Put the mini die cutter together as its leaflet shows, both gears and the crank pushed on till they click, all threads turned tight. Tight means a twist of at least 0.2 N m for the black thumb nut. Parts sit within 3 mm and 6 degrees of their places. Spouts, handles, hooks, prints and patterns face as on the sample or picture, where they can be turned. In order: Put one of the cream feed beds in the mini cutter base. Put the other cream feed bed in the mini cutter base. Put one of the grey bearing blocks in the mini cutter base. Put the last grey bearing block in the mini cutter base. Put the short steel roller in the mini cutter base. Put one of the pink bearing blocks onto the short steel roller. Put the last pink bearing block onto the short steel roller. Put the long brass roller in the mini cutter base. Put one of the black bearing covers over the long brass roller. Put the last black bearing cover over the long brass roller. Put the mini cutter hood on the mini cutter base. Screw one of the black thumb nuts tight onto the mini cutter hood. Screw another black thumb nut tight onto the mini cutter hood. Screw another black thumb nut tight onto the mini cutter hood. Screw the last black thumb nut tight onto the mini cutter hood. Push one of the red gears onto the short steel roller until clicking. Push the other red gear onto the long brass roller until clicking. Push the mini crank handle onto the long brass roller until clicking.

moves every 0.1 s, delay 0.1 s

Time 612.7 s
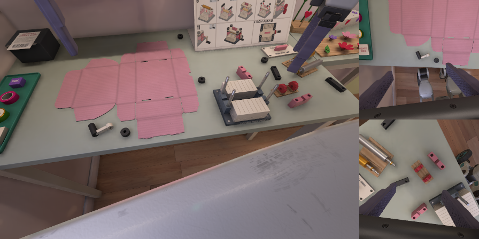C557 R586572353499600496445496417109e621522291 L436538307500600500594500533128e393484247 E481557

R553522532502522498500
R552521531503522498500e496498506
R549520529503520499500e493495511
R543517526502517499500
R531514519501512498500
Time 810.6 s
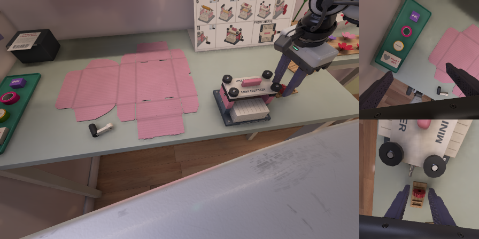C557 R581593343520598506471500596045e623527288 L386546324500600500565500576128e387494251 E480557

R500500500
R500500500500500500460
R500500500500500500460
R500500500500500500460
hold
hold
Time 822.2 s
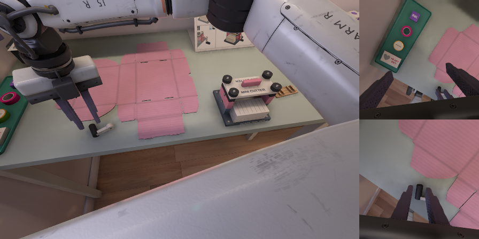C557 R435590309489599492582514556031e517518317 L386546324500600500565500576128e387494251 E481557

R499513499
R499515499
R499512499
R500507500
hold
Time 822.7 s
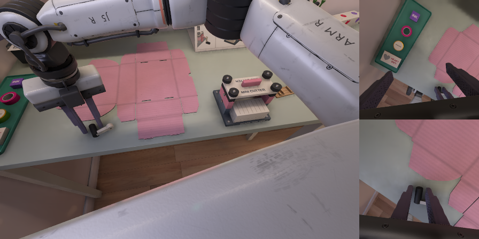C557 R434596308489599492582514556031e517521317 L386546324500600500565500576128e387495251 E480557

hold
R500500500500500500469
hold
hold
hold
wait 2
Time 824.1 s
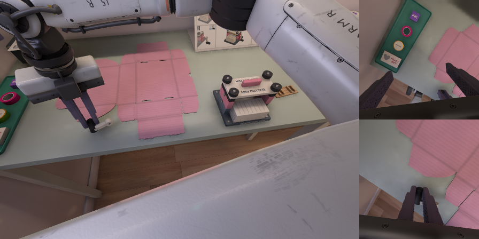C557 R437588309489599493584513553016e520516318 L386546324500600500565500576128e387495251 E481557

R558483517498517496500
R561488518498518496500
R562491518498519496500
R563492518499519496500
R563491519499518497500
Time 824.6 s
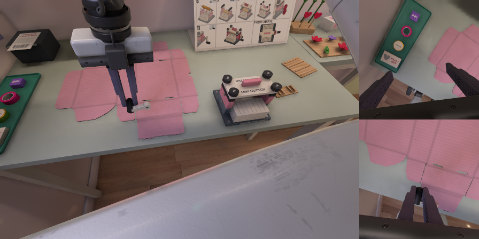C557 R468578318491599493597510524016e549507324 L386546324500600500565500576128e387494251 E480557

R562489519499517498500
R562488518499517498500
R561485518499517498500e554498484
R561483518499517498500e551499480
R561483518499517499500e549504478
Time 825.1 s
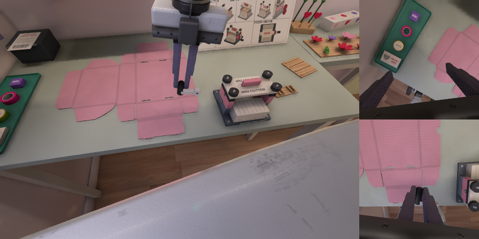C557 R501571328491600495599508491016e581506319 L386546324500600500565500576128e387494251 E480557

R561483518499517499500e546508476
R561484517499518499500e541509475
R561485517499519499500
R562489517499520499500
R563494516498522498500
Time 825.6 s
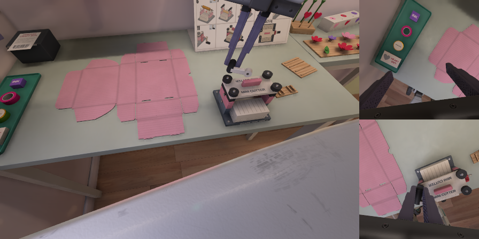C557 R534562337490599497591508458016e606511305 L386546324500600500565500576128e387495251 E481557

R564502515498526497500
R564511514499529496500
R561523511499531496500
R556532509499533495500
R546538507499533494500
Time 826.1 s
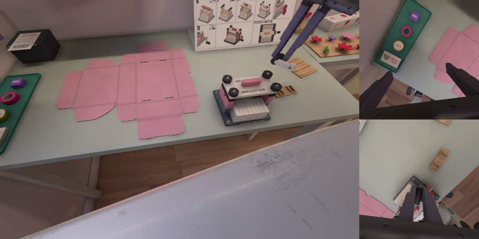C557 R568566344492600498559504420016e620522292 L386546324500600500565500576128e387495251 E480557

R533539503500530494500
R511531499501522495500
R492519497501513497500
R486508498
R490502499
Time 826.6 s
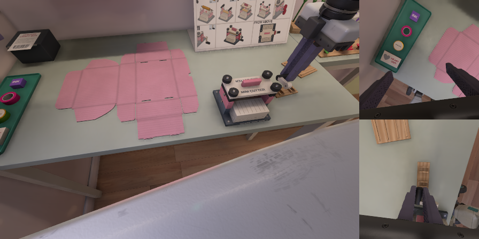C557 R580583345500600500516500401016e624529286 L386546324500600500565500576128e387494251 E480557

R495500499
hold
hold
hold
R499499501499501500500
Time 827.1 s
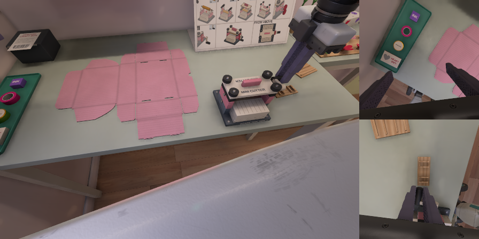C557 R577583345500600500516500401016e624528287 L386546324500600500565500576128e387494251 E481557

R497499501
R494500500
R493500499
R495500499
R496500499500500501500
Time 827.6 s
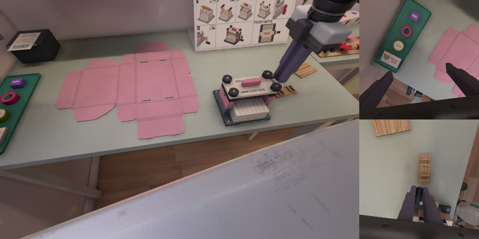C557 R576583345501600500515500401016e623527289 L386546324500600500565500576128e387494251 E481557

hold
hold
R497501500
R497501501
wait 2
R497501500
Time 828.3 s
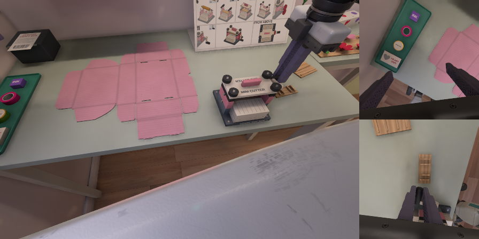C557 R575583345501600499516499401016e623527289 L386546324500600500565500576128e387494251 E481557

R497501499
R497502498
hold
hold
hold
R497500500
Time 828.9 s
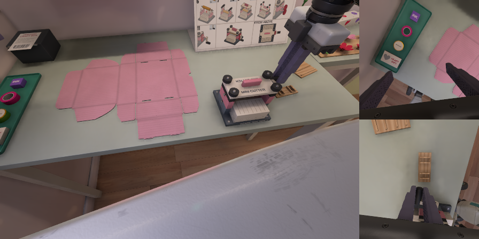C557 R575584345500600500515500401016e623528289 L386546324500600500565500576128e387495251 E481557

R494500499
R495500500
R498500500
hold
hold
R500500500500500500509
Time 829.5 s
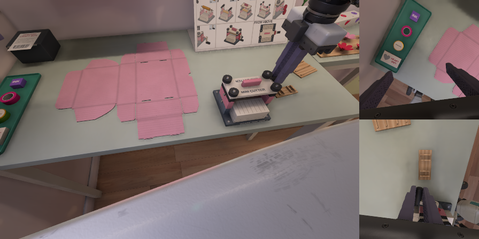C557 R573583345500600500515500401016e623527289 L386546324500600500565500576128e387494251 E481557

hold
R500504499
R500509498
R501513496
R501512495501501500509
R501510494
R501509492
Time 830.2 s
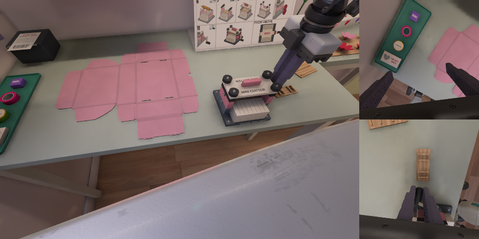C557 R573588343500600500515500401018e623529288 L386546324500600500565500576128e387494251 E480557

R501508491
R501506490
R501504489
R501503487
R502501488
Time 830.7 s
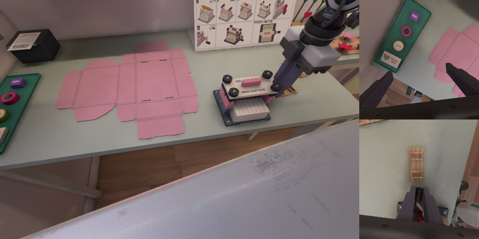C557 R574592338500600500514500401018e625531284 L386546324500600500565500576128e387494251 E480557

R502501489
R501500493
hold
hold
hold
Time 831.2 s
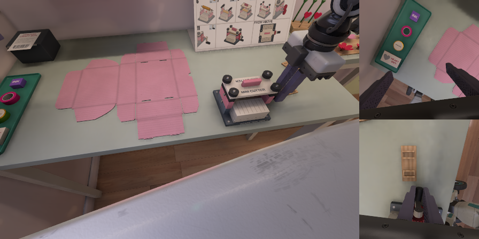C557 R574593334500600500514500401017e627532281 L386546324500600500565500576128e387494251 E481557

R500500500500499500511
hold
hold
hold
R499493500
R496482499
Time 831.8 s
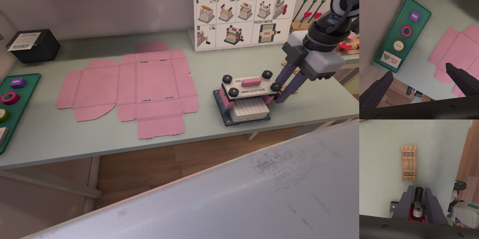C557 R574593334500600500515500401028e627532281 L386546324500600500565500576128e387494251 E480557

R492477499
R489478498
R490485498
R495493499
R499499500
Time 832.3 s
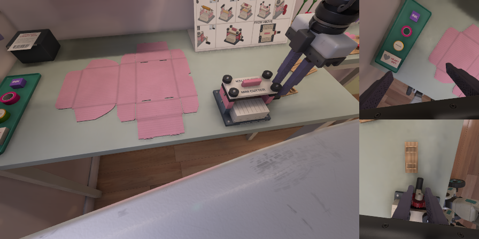C557 R570583334500600500515500401028e625530284 L386546324500600500565500576128e387494251 E480557

hold
R500500500500500500472
R500500500
hold
hold
hold
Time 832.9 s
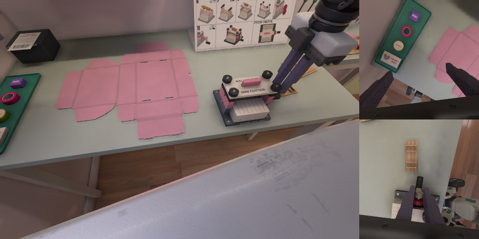C557 R570582334500600500515500401017e625530285 L386546324500600500565500576128e387494251 E481557

hold
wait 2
R495500499496500501500
R490500498494500502500
R487500498495500503500
R485500498
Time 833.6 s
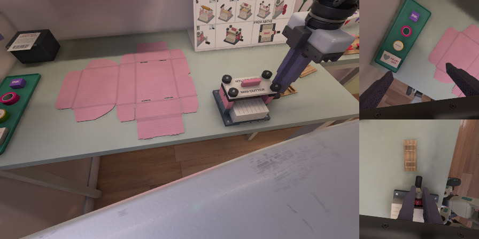C557 R569582333501600495515495401017e623528287 L386546324500600500565500576128e386494251 E481557

R485500498499500504500
hold
hold
R491501499500500504500
R496500500500500502500
R501500501
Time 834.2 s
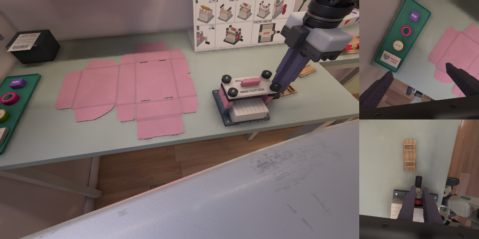C557 R569582333501600494515494401017e623528288 L386546324500600500565500576128e386494251 E480557

R504500501500500501500
R505500502
R504500501 L501500501
hold
hold
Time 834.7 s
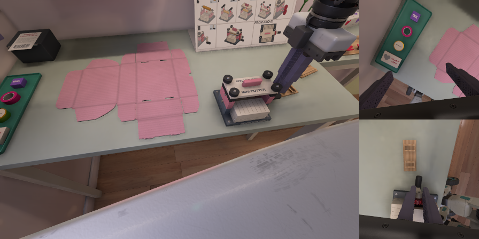C557 R570582333500600493515493401016e624529287 L386546324500600500565500576128e387494251 E481557

R501500501
R498500500
R497500500 L500500499
R498500500501500500510
R499500500501500500509 L499500500
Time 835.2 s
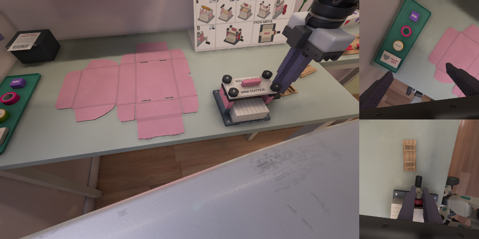C557 R570582333500600493515493401016e623528288 L387546324500600500565500576128e387495251 E480557

hold
hold
L500500500
hold
hold
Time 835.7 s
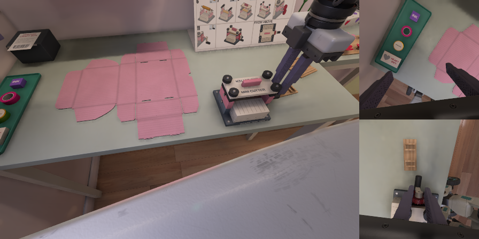C557 R569582333500600494515494401025e624528287 L386546324500600500565500576128e387495251 E480557

hold
R505490501
R510478502500500500540
R509462502500500500540
R507451502499500500540
R507459501499500499540
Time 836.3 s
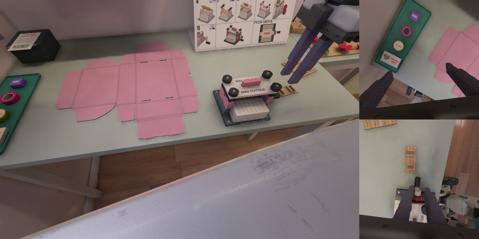C557 R573570334500600494515494401025e624527287 L386546324500600500565500576128e387495251 E480557

R508475501500500499540e498487500
R509483502500500500540e501483494
R509482502500500500540e501482493
R511486501500500500540e500485494
R513497501500500500540e503497493
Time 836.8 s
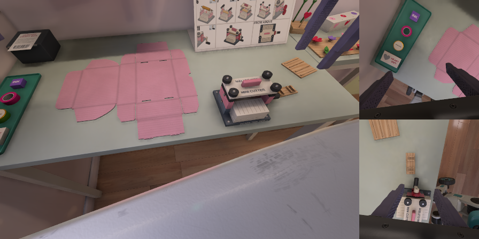C557 R577556335500600494515494401082e623519287 L386546324500600500565500576128e387494251 E480557

R513506502500500500535e505506493
R508506501
R502502500
hold
hold
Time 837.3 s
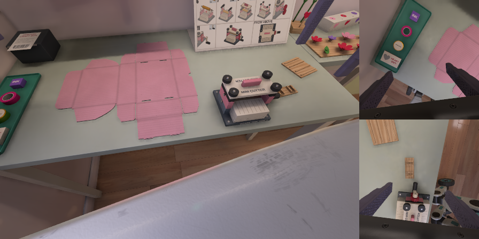C557 R582557335500600494515494401128e624520285 L386546324500600500565500576128e387495251 E480557

hold
hold
hold
hold
hold
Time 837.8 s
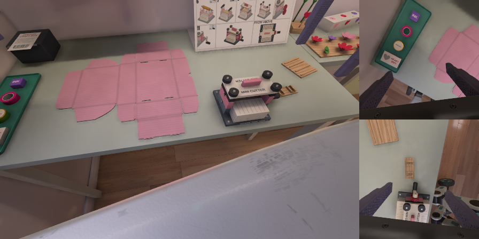C557 R582557335500600494515494401128e624520285 L386546324500600500565500576128e387494251 E481557

hold
hold
hold
hold
hold
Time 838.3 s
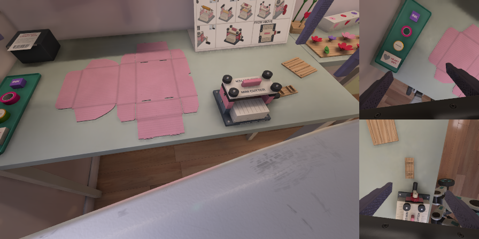C557 R582557335500600494515494401128e624520285 L386546324500600500565500576128e387494251 E480557

done
